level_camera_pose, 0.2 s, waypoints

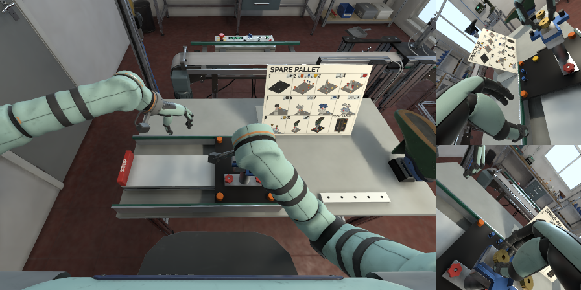R 64 465 293, 0 100 1, 10 -1 99, 16, tips 13 22 105, 20 52 106, 5 51 105. L -119 469 387, 0 100 0, -87 0 -50, 46, tips 13 -10 105, 20 -68 106, 5 -69 105. Base. Head 0 54. Camera 718, 0 82 57, 100 0 0
R516616323500600501510499599016t500500500i500500500m500500500 L470617347500600500413500450046t500500500i500500500m500500500 B500500500 E500500

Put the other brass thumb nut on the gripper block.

R515616323500600500479500598018t500499500i500501500m500501500 L470617347500600500413499450046m501500500
